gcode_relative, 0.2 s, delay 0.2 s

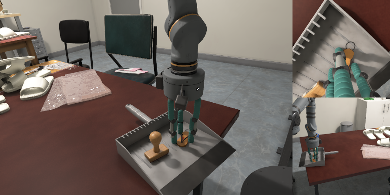R 365 256 19, 1 1 -100, -34 -94 -1, 39. Base. Camera 138 651 387, 59 -66 -47, -77 -64 -8

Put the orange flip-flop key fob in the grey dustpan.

G91 G1 X0.0 Y0.0 Z0.0 A0.0 B0.0 C0.0 S55.7
